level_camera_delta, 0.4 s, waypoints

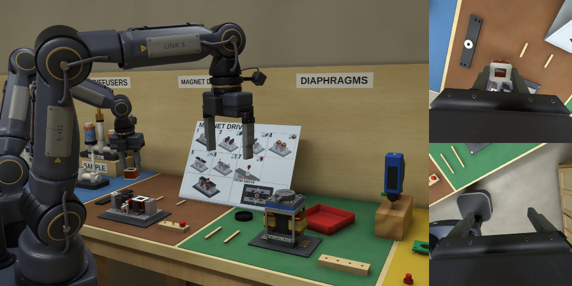R 22 189 868, 0 100 0, 62 0 -78, 110. L -310 362 1434, 4 98 17, 97 0 -25, 43. Base. Camera 499, -1 20 98, 100 4 0

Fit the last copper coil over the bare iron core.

R500500500500500500500 L495505405500530500490 B500500500
